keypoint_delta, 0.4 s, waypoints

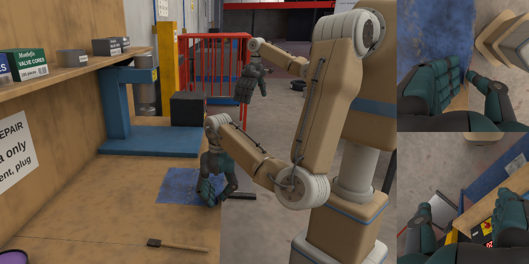R 298 369 1434, 0 100 0, -78 0 -63, 156, tips 0 -96 181, 43 93 184, 14 93 184, -14 93 184, -43 93 184. L 61 569 800, 0 100 1, 99 0 -11, 15, tips 0 21 180, 43 -19 183, 14 -19 183, -14 -19 183, -43 -19 183. Camera 596, 0 38 93, 100 1 0

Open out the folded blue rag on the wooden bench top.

R501500500 L495500500492501501514501499t500494501i500506501m500506501r500506501l500506501
